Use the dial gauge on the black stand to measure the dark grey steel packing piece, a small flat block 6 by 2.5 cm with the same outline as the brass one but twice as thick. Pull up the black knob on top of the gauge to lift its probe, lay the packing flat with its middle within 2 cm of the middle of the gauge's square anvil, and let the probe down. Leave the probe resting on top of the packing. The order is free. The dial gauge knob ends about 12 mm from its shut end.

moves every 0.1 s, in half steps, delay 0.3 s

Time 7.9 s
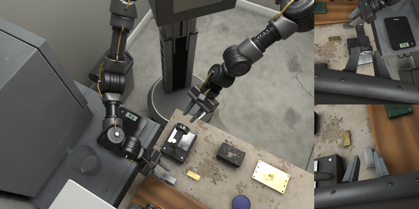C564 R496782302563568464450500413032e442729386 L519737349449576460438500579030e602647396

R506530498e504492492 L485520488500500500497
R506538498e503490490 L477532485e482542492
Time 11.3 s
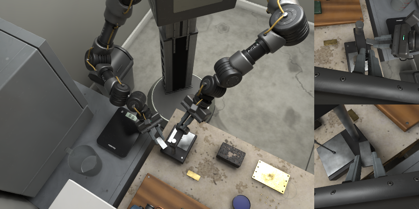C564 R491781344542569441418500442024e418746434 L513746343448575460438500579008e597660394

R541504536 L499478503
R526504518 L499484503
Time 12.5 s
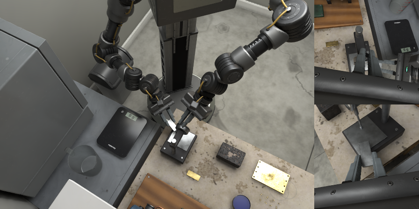C564 R503781360542569441419500442024e424751445 L513741343448575460438500579008e598656394

R508504488
R518508474e530512484
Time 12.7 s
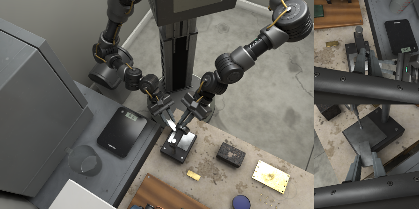C564 R503781360542569441419500442024e424751445 L513741343448575460438500579008e598656394

R527508464e540516475
R530506461
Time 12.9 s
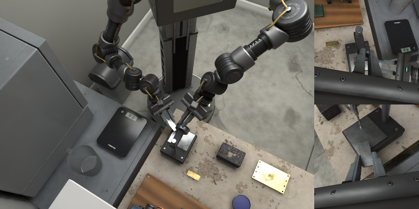C564 R503781360542569441419500442024e424751445 L513741343448575460438500579008e598656394

R530502461
R527500462
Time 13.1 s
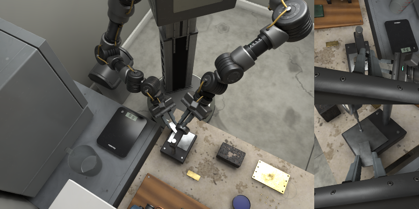C564 R506783356542569441419500442024e429753442 L513741343448575460438500579008e598656394

R519500471
R513500482 L499500503
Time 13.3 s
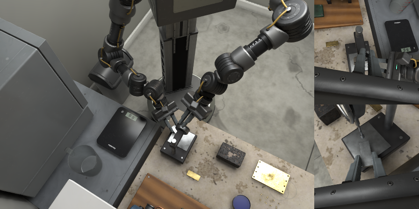C564 R509783352542569441419500442024e433754438 L513741343448576460438500579008e598656394

R507502491 L499504503
R505504496 L499510503
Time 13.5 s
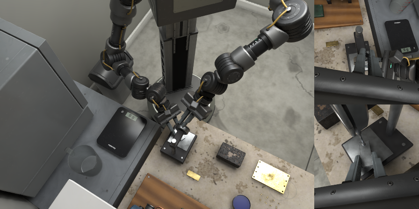C564 R511784348542569441419500442024e435754435 L513741343448576459438500579008e598656394

R502504499 L499512503
L499512503
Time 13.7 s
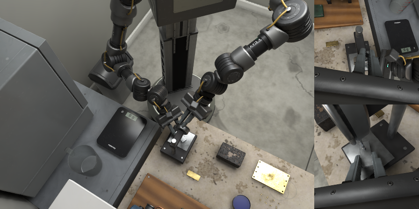C564 R512784347542569441419500442024e436755434 L513741343448576459438500579008e598656394

hold
L499502503
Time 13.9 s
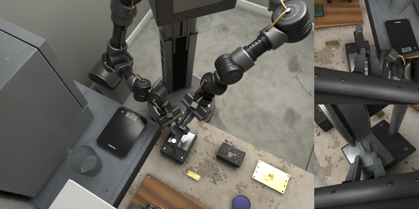C564 R512784347542569441419500442024e436755434 L513743343448576459438500579008e598657394

hold
hold
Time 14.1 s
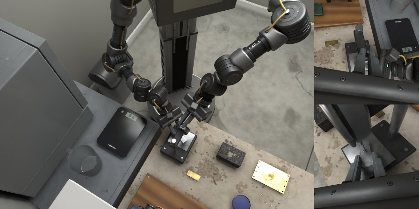C564 R512784347542569441419500442024e436755434 L513744343448576459438500579008e598658394

hold
hold
